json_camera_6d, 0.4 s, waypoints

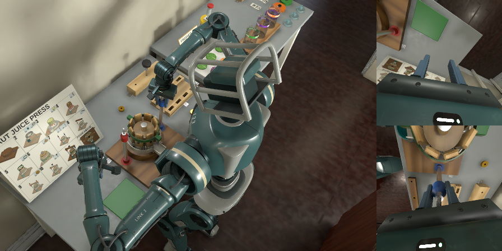R -115 -98 1486, -10 55 83, -94 -32 10, 29. L -332 203 1224, -12 55 83, -37 75 -55, 46. Base. Camera 1395, 11 -56 -82
{"right": {"position": [-0.115, -0.098, 1.486], "rotation": [-0.322, 0.770, -0.551, -0.941, -0.322, 0.099], "gripper": 0.029}, "left": {"position": [-0.332, 0.203, 1.224], "rotation": [0.920, 0.374, -0.116, -0.374, 0.750, -0.546], "gripper": 0.046}, "base": [0.000, 0.000, 0.000]}

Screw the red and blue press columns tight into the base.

{"right": {"position": [-0.116, -0.097, 1.485], "rotation": [-0.942, 0.210, -0.260, -0.317, -0.810, 0.494], "gripper": 0.019}, "left": {"position": [-0.351, 0.250, 1.219], "rotation": [0.971, 0.240, -0.016, -0.207, 0.798, -0.566], "gripper": 0.046}, "base": [0.000, 0.000, 0.000]}
